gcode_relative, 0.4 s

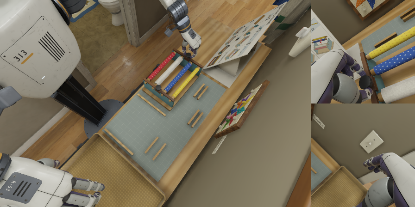R 444 -230 437, 0 0 -100, 100 0 0, 96, tips 15 -12 123, 21 106 124, 4 106 125, -13 107 122, -28 104 102. L 499 427 141, -1 -1 -100, -99 12 1, 13, tips 14 -28 124, 16 -67 125, 7 -45 63, -10 -43 56, -22 -42 51. Base. Camera 593 -128 802, -18 32 -93, 90 44 -2

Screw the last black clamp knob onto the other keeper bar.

T2 G91 G1 X0.0 Y1.1 Z0.0 A0.2 B0.0 C-24.7 S0.0
